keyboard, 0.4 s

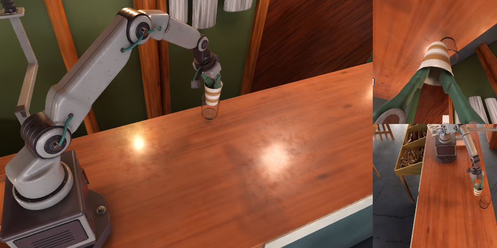R 103 545 803, 30 90 31, -71 0 70, 22. Camera 752, 1 68 74, 100 -1 0

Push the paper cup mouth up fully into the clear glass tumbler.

> d1 f9 w61 q4
